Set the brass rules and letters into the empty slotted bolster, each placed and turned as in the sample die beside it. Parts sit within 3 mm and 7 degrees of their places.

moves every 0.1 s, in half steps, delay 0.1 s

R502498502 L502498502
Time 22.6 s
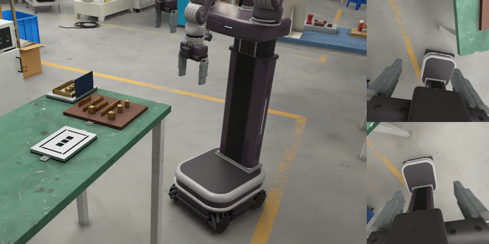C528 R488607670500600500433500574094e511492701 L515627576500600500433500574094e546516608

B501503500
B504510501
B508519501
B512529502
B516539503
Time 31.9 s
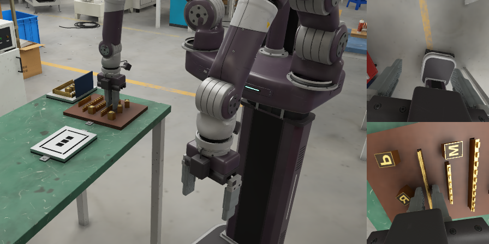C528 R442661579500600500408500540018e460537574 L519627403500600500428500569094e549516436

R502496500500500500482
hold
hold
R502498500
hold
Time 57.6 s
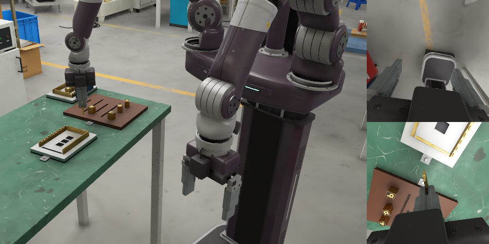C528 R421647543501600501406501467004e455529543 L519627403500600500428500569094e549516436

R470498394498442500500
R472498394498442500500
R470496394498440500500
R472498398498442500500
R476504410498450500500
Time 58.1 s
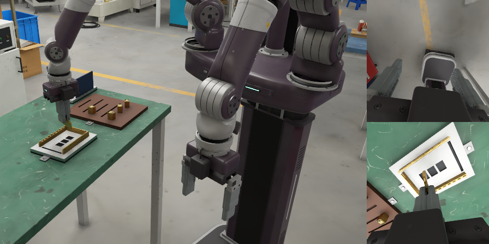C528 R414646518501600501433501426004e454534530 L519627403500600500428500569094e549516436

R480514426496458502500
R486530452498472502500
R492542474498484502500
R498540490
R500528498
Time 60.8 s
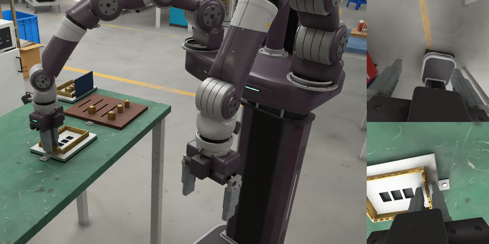C528 R409660501500600500460500408018e451551520 L519627403500600500428500569094e549516436

R508452510500506500500
R514440520500516500500
R526450538500532500500
R540468556500548500517
R550484574500562500500
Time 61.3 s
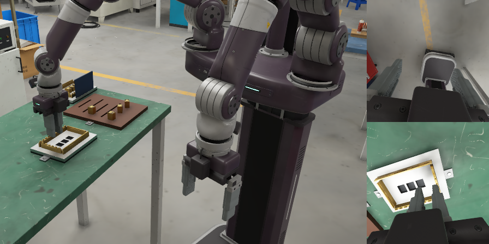C528 R413650507500600500446500416019e453540523 L519627403500600500428500569094e549516436

R556494586500570498500
R560498592500574498500
R562498592502574498500
R562500592502574498500
R562500592502574500500
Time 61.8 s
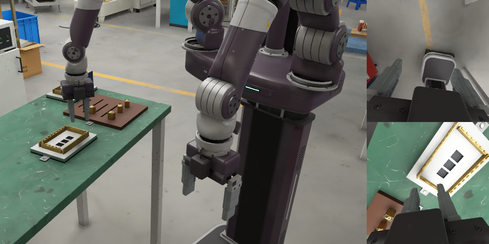C528 R427648530500600500406500465035e457529535 L519627403500600500428500569094e549516436

R562498590502576500500
R560498590500574498500
R556502582500568498500
R550508572502558498500
R536512552502542500500
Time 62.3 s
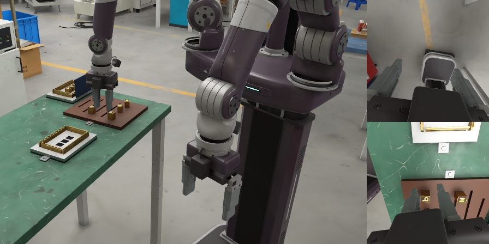C528 R442649554500600500406500534035e461525553 L519627403500600500428500569094e549516436

R524516532502526500500
R512510516502514500500
hold
R502498502500500500500
hold
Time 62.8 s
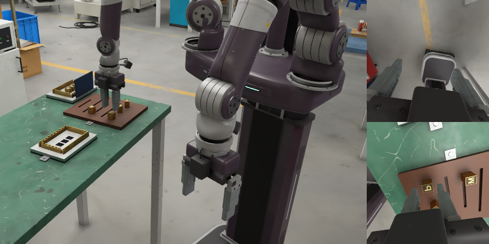C528 R445651558500600500411500545035e461526557 L519627403500600500428500569094e549516436

hold
R504506500
R504514502
R504524502
R504530502500498500500
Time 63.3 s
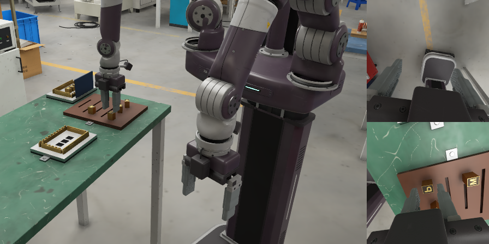C528 R445654559500600500411500545035e460528557 L519627403500600500428500569094e549516436

R504526500
R502518500
hold
hold
R502498500
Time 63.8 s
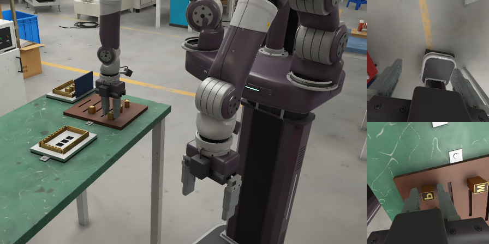C528 R445659559500600500410500544035e458533558 L519627403500600500428500569094e549516436

hold
R502498500500500500465
hold
hold
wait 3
R502484500
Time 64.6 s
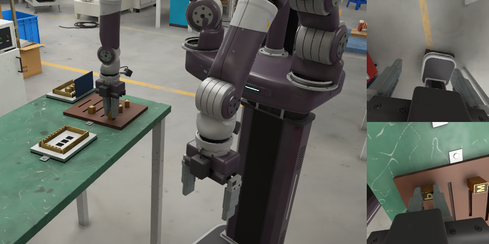C528 R445659558500600500410500544021e458533557 L519627403500600500428500569094e549516436

R502468498
R496450490
R484440476
R470452452500498500500
R456472432
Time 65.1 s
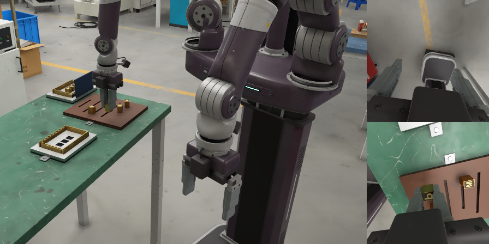C528 R442648553500600501410500544021e461524552 L519627403500600500428500569094e549516436

R446488418500498500500
R440496410498496500500
R440498408498496500500
R440498408498496500500
R440498408
